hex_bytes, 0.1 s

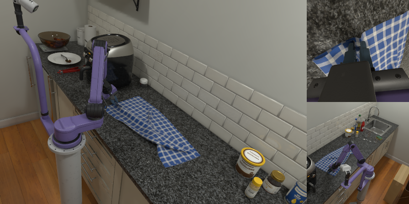R -129 779 1181, 38 86 33, 65 -50 56, 13. Camera 809, 9 53 84, 99 -16 0

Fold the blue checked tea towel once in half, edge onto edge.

7FA8127EB8187FE7FDEDC
